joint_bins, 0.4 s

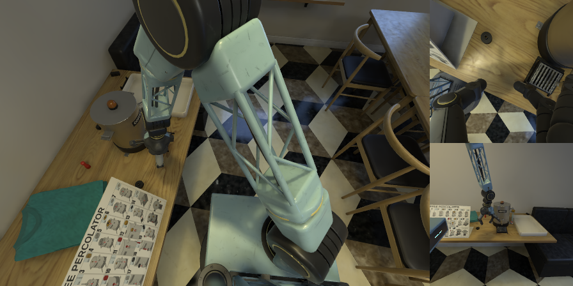R joints -51 35 3 121 27 19 8, 371 501 145, -6 21 -98, 94 34 2, 57, tips 0 -43 176, 30 125 157, 0 37 178, -30 125 157. Torso joints 569. Base. Camera 7 209 924, 50 4 -86, 8 -100 0

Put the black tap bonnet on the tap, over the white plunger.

126 141 141 115 113 134 106 84 128 127 128 128 128 127 128 126 128 128 127 128 127 128 128 128
